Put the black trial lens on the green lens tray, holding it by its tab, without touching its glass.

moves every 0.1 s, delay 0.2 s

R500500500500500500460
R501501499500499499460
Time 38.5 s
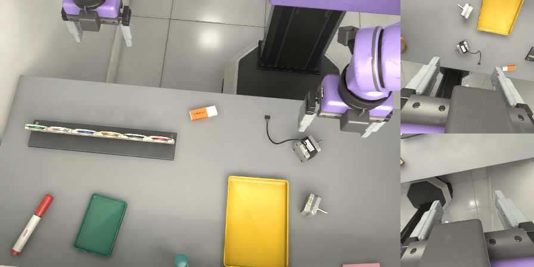C568 R449686380500600500401500510094e451672454 L554667323500600500401500510094e620632371

R503502496499496498460
R507504492497492496460
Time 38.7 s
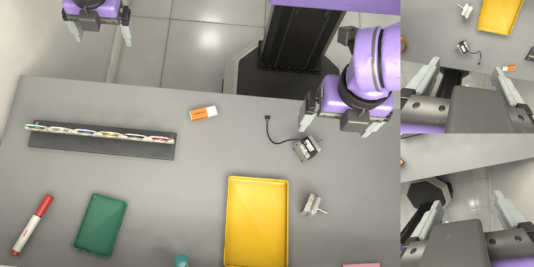C568 R449687380500600500401500510061e451672454 L554667323500600500401500510094e620632371

R511507487495487493468
R514509483494483491500e498504496
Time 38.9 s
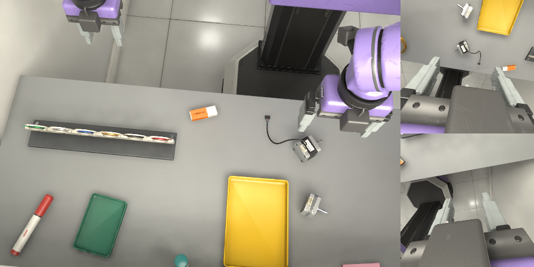C568 R450687380502600499400502507022e451672454 L554667323500600500401500510094e620632371

R516511480493481489500e499502495
R517512479493479488500
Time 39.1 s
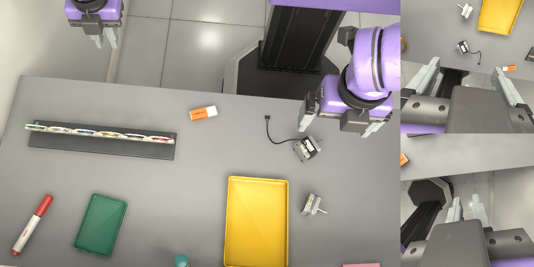C568 R452688377506600497400506499020e451673453 L554667323500600500401500510094e620632371

R518512478493479488500
R518512478492478488500
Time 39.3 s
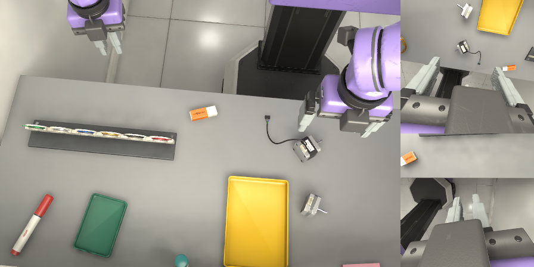C568 R454690374512599495401512489020e450673452 L554667323500600500401500510094e620632371

R518511478492478488500
R517511479492478488500
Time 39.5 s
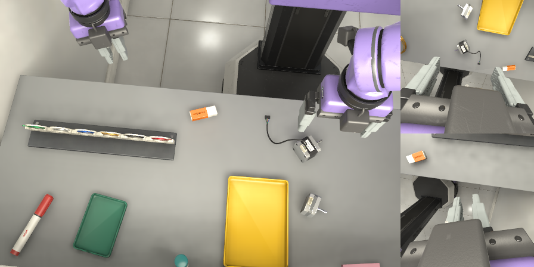C568 R457692371519598493404517477020e450673451 L554667323500600500401500510094e620632371

R517511479492478488500
R517511479492478488500
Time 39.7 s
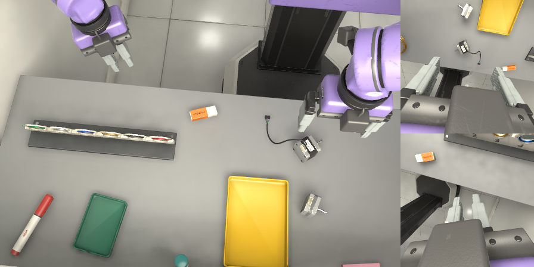C568 R460694368526596492409522465020e450673449 L554667323500600500401500510094e620632371

R518511480492479487500
R518511480492479487500
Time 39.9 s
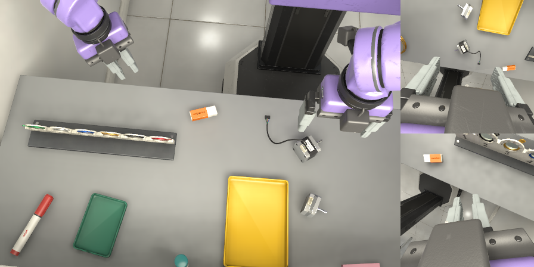C568 R462696365533594492415526454020e450673448 L554667323500600500401500510094e620632371

R518511480493479488500
R517511480493479488500
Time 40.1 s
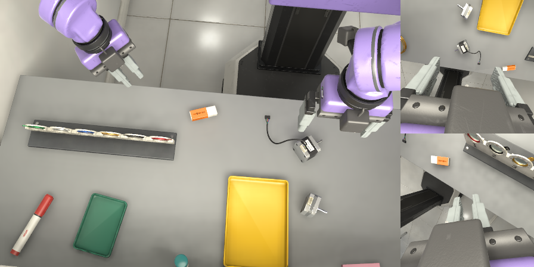C568 R464697362539592492421529446020e450673446 L554667323500600500401500510094e620632371

R516511481493479489500
R514509484493482490500
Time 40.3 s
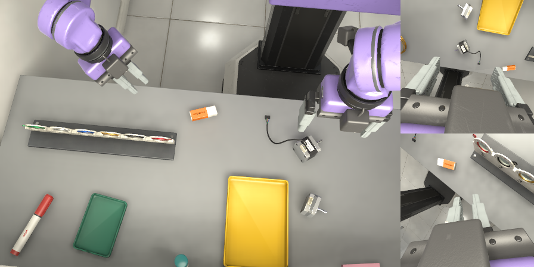C568 R468699358547588494432532434020e449672442 L554667323500600500401500510094e620632371

R511507488494486492500
R507504492496491495500
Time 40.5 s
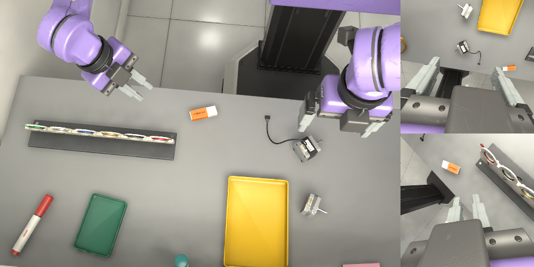C568 R470701356552585496441533426020e449671439 L554667323500600500401500510094e620632371

R504503496498495497500
hold
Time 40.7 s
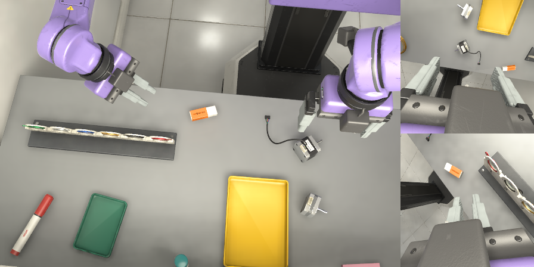C568 R471701354556583497447533422020e449671438 L554667323500600500401500510094e620632371

hold
hold
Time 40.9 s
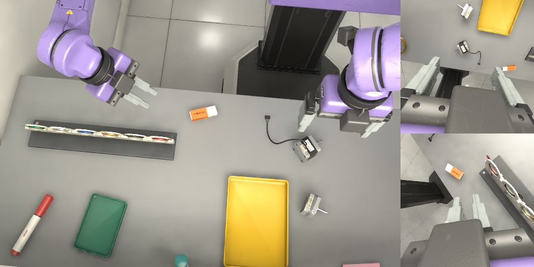C568 R472702354557582498449533421020e449671437 L554667323500600500401500510094e620632371

hold
R498500497500498500500
R494501493499495499500
R488504486498490498500
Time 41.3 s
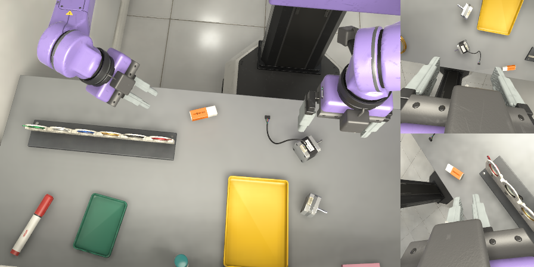C568 R472702354557582498449533421020e449671437 L554667323500600500401500510094e620632371

R483506480496486498500
R478508475495482497500
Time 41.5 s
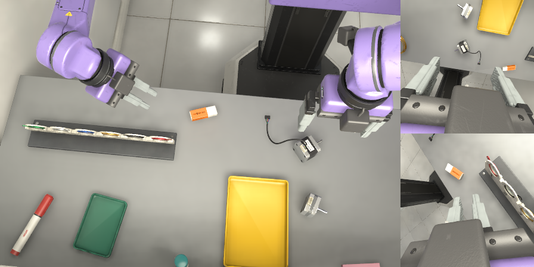C568 R471702353557582499451533419020e449670434 L554667323500600500401500510094e620632371

R475509472495480497500
R474510470495479497500
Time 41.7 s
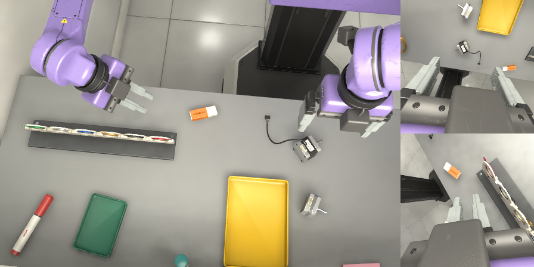C568 R468703350558581502458532415020e450669429 L554667323500600500401500510094e620632371

R474511471495479498500
R478510474495482498500
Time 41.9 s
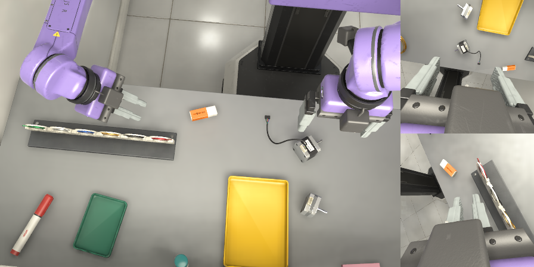C568 R464704345559580506468531411020e452667421 L554667323500600500401500510094e620632371

R483510479495485498500
R492510486497490499500
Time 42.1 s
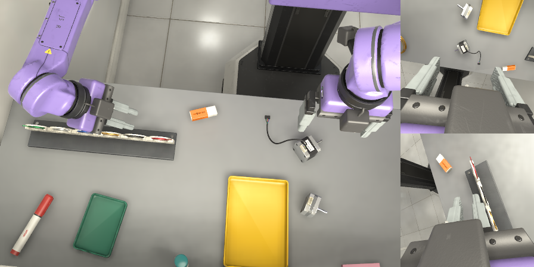C568 R460706341560579511478529407020e454665413 L554667323500600500401500510094e620632371

R499510493498494500500
R503509497
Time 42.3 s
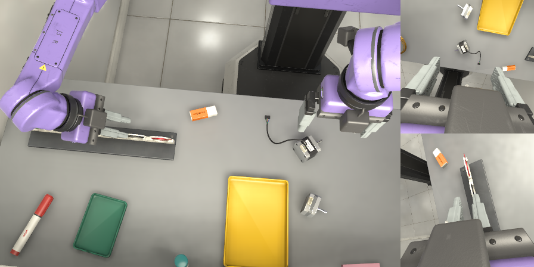C568 R458707338560579514486527405020e457665407 L554667323500600500401500510094e620632371

R504506500
hold
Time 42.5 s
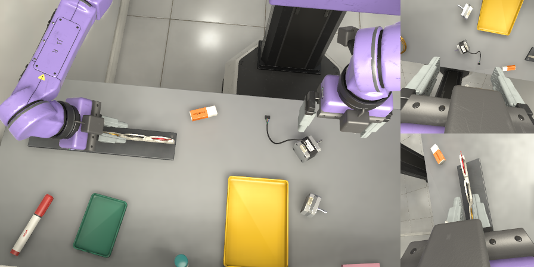C568 R458709337560579515489526404020e458665406 L554667323500600500401500510094e620632371

hold
R501501500
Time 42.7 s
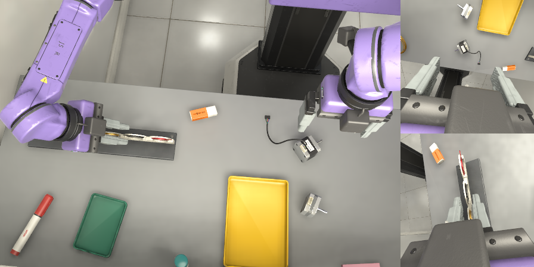C568 R458710337559579515490526404020e457666406 L554667323500600500401500510094e620632371

hold
hold
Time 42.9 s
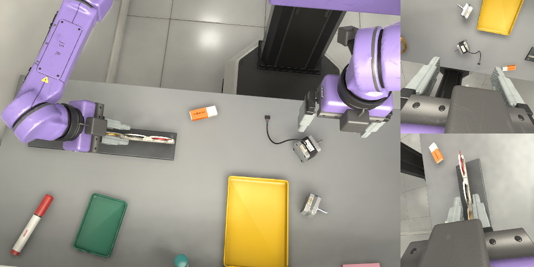C568 R458710337559579515490526404020e457666406 L554667323500600500401500510094e620632371

hold
R500500500500500500480
hold
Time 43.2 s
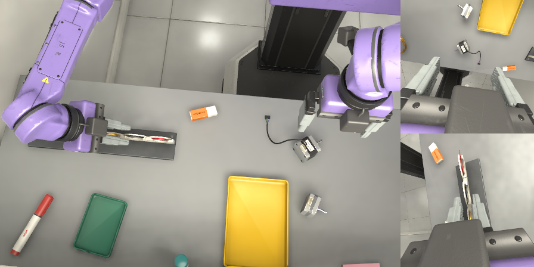C568 R459710337559579515490526404020e457666406 L554667323500600500401500510094e620632371

hold
hold
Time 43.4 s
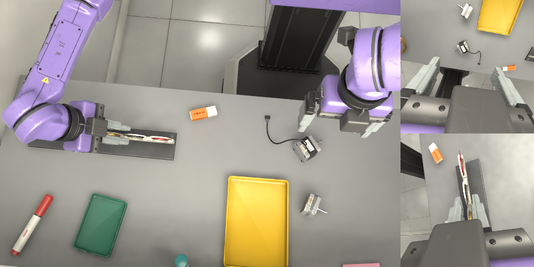C568 R459710337559579515490526404000e457666406 L554667323500600500401500510094e620632371

R500499500
R500497499
R500494499
R500488497
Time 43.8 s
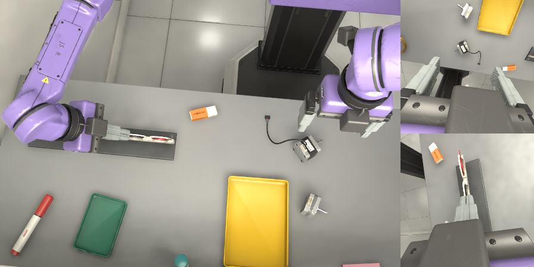C568 R458710337559579515490526404000e457666406 L554667323500600500401500510094e620632371

R500481495
R500473493
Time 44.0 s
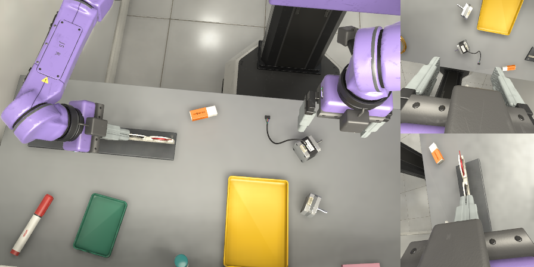C568 R458710336559579515490526404000e457665406 L554667323500600500401500510094e620632371

R500467491
R500469492
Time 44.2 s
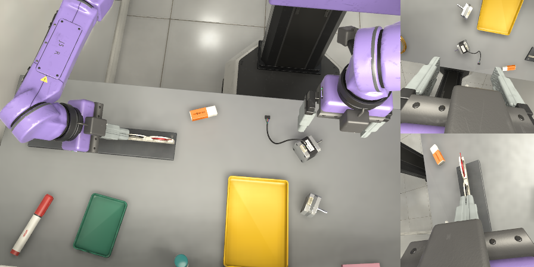C568 R458707336559579515490526404000e458664404 L554667323500600500401500510094e620632371

R500475493
R500484496
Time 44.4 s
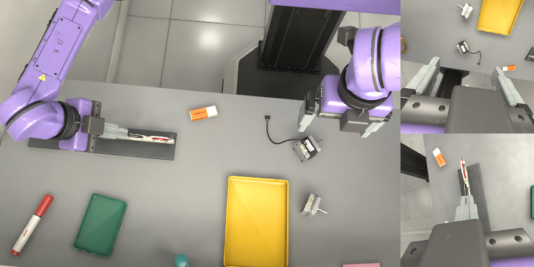C568 R458702334559579515490526404000e460661402 L554667323500600500401500510094e620632371

hold
hold
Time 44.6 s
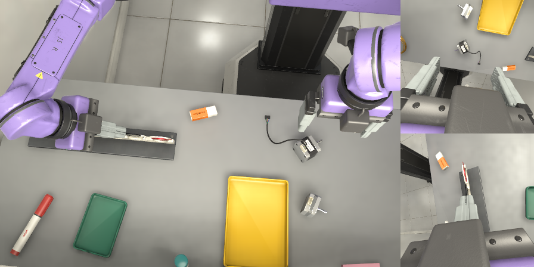C568 R458698333559579515489526404000e461660401 L554667323500600500401500510094e620632371

hold
hold
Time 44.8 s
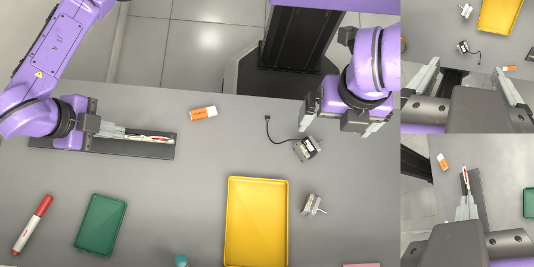C568 R458697333559579515490526404000e461659400 L554667323500600500401500510094e620632371

R499501498498500501500
R498502494495500503500
R496504489490501506500
